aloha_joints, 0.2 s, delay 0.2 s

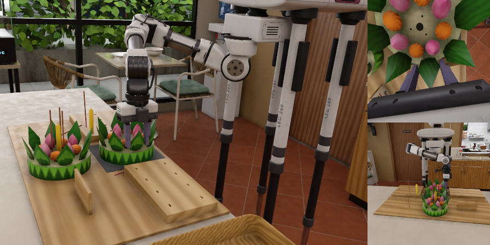R joints 42 107 -96 112 -75 77 159, 683 117 83, -1 2 -100, -100 2 1, 48. Torso joints 630. Base. Camera 1108 1036 517, -50 -79 -34, -85 52 6
[0.725, 1.875, -1.684, 1.957, -1.312, 1.344, 2.774, 0.43, 0.630, 0.000, 0.000, 0.000]

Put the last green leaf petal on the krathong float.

[0.724, 1.871, -1.690, 1.958, -1.318, 1.339, 2.776, 0.52, 0.630, 0.000, 0.000, 0.000]
